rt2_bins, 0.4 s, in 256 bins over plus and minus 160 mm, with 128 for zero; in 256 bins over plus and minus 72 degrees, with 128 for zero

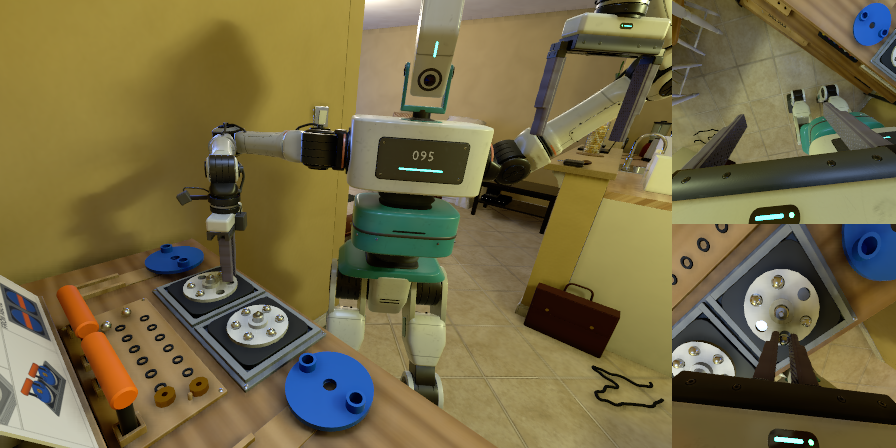R 203 -436 856, 0 0 -100, -100 -8 0, 17. L 294 220 1249, 0 0 -100, 0 -100 0, 128. Base. Camera 866 -183 1272, -93 0 -37, -3 100 7

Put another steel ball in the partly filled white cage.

0 128 128 119 128 128 128 232 128 128 128 128 128 128 0 128 128 128
